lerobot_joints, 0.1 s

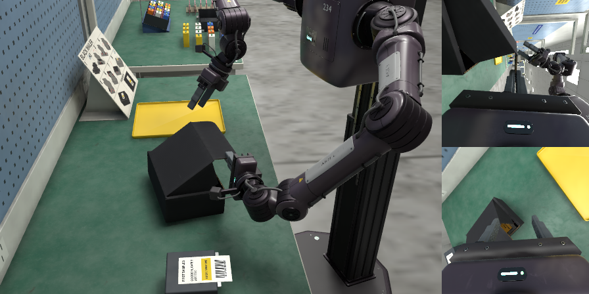R joints 107 41 -116 132 -74 -34 45, 444 -160 208, 54 -8 -84, -62 -71 -33, 70. L joints 67 56 -122 87 33 59 -29, 439 107 169, -2 -100 0, -13 0 99, 2. Torso joints 796. Base. Camera 792 1043 806, -28 -81 -52, -94 34 -1
{"right_j1.pos": 106.6, "right_j2.pos": 40.6, "right_j3.pos": -116.5, "right_j4.pos": 131.9, "right_j5.pos": -74.2, "right_j6.pos": -33.6, "right_j7.pos": 45.2, "right_grip.pos": 64, "left_j1.pos": 67.4, "left_j2.pos": 55.7, "left_j3.pos": -121.5, "left_j4.pos": 87.3, "left_j5.pos": 32.7, "left_j6.pos": 59.0, "left_j7.pos": -28.6, "left_grip.pos": 2, "t1.pos": 795.8, "forward.pos": 0.0, "left.pos": 0.0, "turn_left.pos": 0.0}

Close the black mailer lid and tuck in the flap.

{"right_j1.pos": 110.5, "right_j2.pos": 36.8, "right_j3.pos": -114.1, "right_j4.pos": 127.0, "right_j5.pos": -72.1, "right_j6.pos": -18.9, "right_j7.pos": 56.0, "right_grip.pos": 64, "left_j1.pos": 67.0, "left_j2.pos": 53.7, "left_j3.pos": -123.6, "left_j4.pos": 84.8, "left_j5.pos": 37.0, "left_j6.pos": 58.9, "left_j7.pos": -38.6, "left_grip.pos": 0, "t1.pos": 795.0, "forward.pos": 0.0, "left.pos": 0.1, "turn_left.pos": 0.0}
